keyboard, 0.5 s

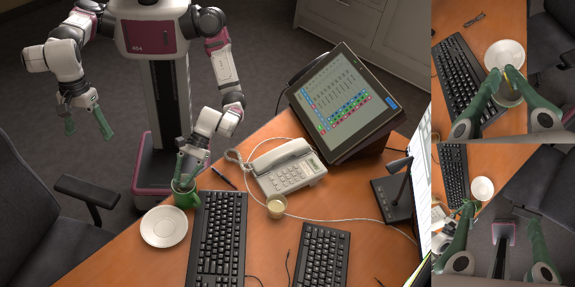R -322 742 682, 8 97 -24, -95 15 28, 100. L -107 991 707, -41 61 -68, -86 0 52, 9. Camera 1113, 0 75 66, 100 0 0

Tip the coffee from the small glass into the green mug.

L> z11
